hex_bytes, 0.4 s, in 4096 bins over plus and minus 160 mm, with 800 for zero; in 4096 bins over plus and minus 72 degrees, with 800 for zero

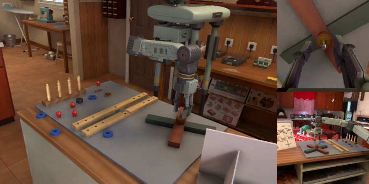R 200 461 850, 0 100 0, 65 0 -76, 45. Base. Camera 556, 2 41 91, 100 -4 0

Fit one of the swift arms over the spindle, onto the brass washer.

78B6C954D8007FE7E490A800800800
